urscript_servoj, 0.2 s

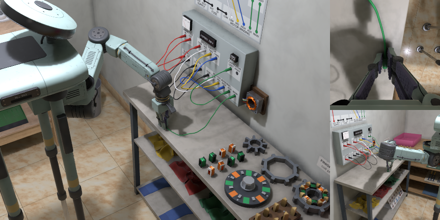R joints -57 106 91 134 -97 -78 -170, 583 -65 18, 7 0 -100, -100 -5 -7, 10. Torso joints 610. Base. Camera -186 -1264 1223, 42 66 -62, 85 -53 1
servoj([-0.9879, 1.8480, 1.5797, 2.3345, -1.6975, -1.3610, -2.9620])
rq_move(234)
set_torso([0.610])
set_base([0.000, 0.000, 0.0000])

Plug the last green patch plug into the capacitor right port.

servoj([-0.9915, 1.8579, 1.5348, 2.3328, -1.7302, -1.3766, -2.9272])
rq_move(255)
set_base([0.000, 0.000, -0.0001])
